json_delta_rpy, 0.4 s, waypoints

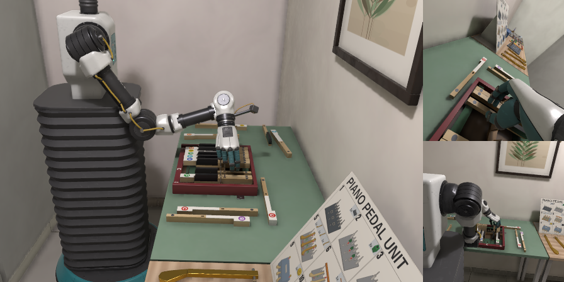R 506 -341 66, 11 -5 -99, -8 -100 4, 16, tips 15 31 125, 24 62 126, 6 62 126, -10 41 64, -22 39 59. Base. Camera 327 -1432 665, 8 91 -42, 100 -8 2

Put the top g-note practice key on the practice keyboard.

{"arm": {"position": {"x": 32.6, "y": 33.9, "z": 28.1}, "rotation": {"roll": 0.2, "pitch": 1.2, "yaw": 14.8}, "grip": 0.27, "thumb": {"thumb_x": 0.0, "thumb_y": -5.0, "thumb_z": 0.0}, "index": {"index_x": 0.0, "index_y": 5.0, "index_z": 0.0}, "middle": {"middle_x": 0.0, "middle_y": 5.0, "middle_z": 0.0}, "ring": {"ring_x": 0.0, "ring_y": -0.2, "ring_z": 1.5}, "little": {"little_x": 0.3, "little_y": 0.0, "little_z": 1.2}}}
